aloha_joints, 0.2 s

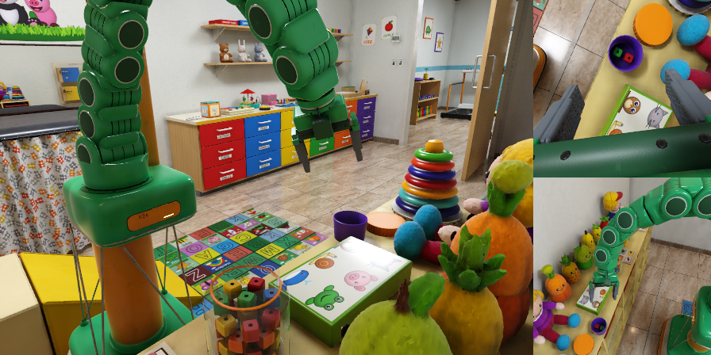R joints -10 9 0 24 31 19 44, 615 226 991, -1 43 -90, 79 56 26, 94. Camera 990 -323 1174, -68 66 -32, 70 71 -2
[-0.167, 0.151, 0.001, 0.426, 0.535, 0.330, 0.771, 1.00]

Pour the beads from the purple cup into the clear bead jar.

[-0.207, 0.179, 0.067, 0.443, 0.632, 0.286, 0.868, 1.00]
